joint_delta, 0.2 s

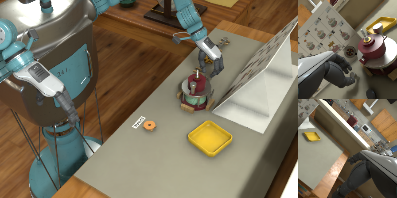R joints 141 69 -83 119 -85 98 -130, 433 -305 316, 0 0 -100, 100 0 0, 96, tips 15 -12 123, 21 106 124, 4 106 125. L joints 126 62 -120 111 66 -55 59, 564 302 76, 0 0 -100, -100 0 0, 20, tips 14 -29 125, 25 -64 125, 6 -64 126. Torso joints 223. Base. Camera 993 -702 944, -42 60 -68, 83 55 -3

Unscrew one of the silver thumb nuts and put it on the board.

Rt500500500 L530507526489568484415515t500507499i500492500m500492499 B500500500
